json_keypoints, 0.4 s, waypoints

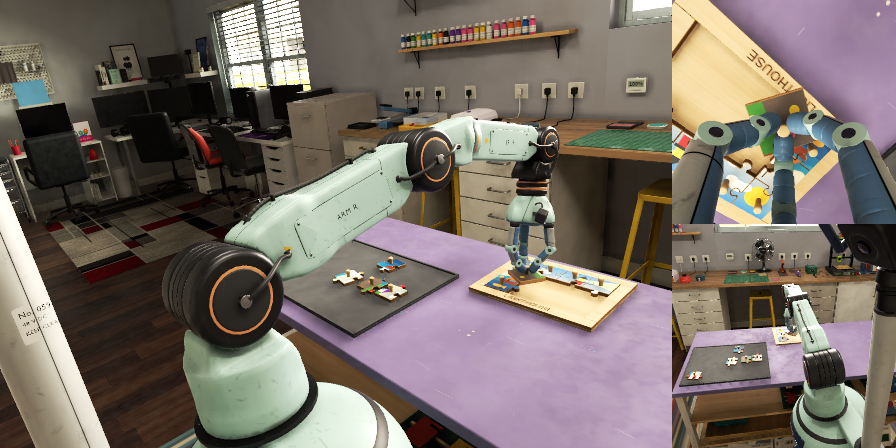R -130 -643 901, -6 26 -96, 99 12 -3, 8, tips 0 -12 146, 10 6 146, -11 6 146. Base. Camera -530 262 1379, 69 -64 -34, -71 -69 -13
{"arm": {"points": [-123.0, -673.3, 1017.2, -143.9, -644.2, 901.8, -116.2, -640.9, 901.0], "thumb": [0.0, -11.6, 146.1], "index": [9.6, 5.9, 146.0], "middle": [-11.3, 6.4, 146.1]}, "base": [0.0, 0.0, 0.000]}

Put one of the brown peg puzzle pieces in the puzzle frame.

{"arm": {"points": [-201.2, -666.8, 1002.2, -231.3, -649.9, 886.8, -214.9, -638.6, 885.9], "thumb": [0.0, -6.1, 143.6], "index": [3.7, 2.2, 142.7], "middle": [-4.8, 2.8, 142.4]}, "base": [0.1, 0.0, 0.001]}
